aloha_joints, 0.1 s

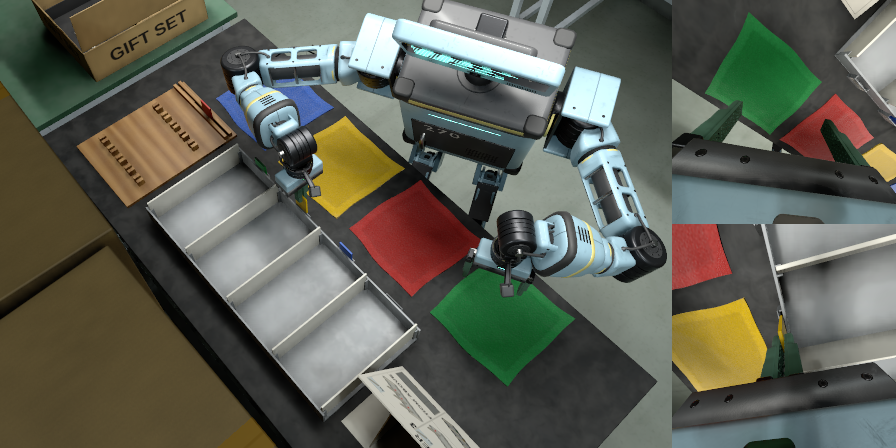R joints 89 74 -59 132 89 -99 -7, 366 -332 111, 1 -1 -100, 89 -46 1, 4. L joints 107 35 -61 107 91 -115 70, 469 171 207, 0 0 -100, 0 -100 0, 110. Torso joints 424. Base. Camera 1140 69 1479, -46 -18 -87, -36 93 0
[1.875, 0.612, -1.070, 1.859, 1.587, -2.009, 1.225, 1.00, 1.561, 1.295, -1.035, 2.303, 1.545, -1.729, -0.118, 0.04, 0.424, 0.000, 0.000, 0.000]

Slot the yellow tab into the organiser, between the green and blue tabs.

[1.875, 0.612, -1.070, 1.859, 1.587, -2.009, 1.225, 1.00, 1.556, 1.292, -1.039, 2.302, 1.537, -1.729, -0.117, 0.00, 0.424, 0.000, 0.000, 0.000]
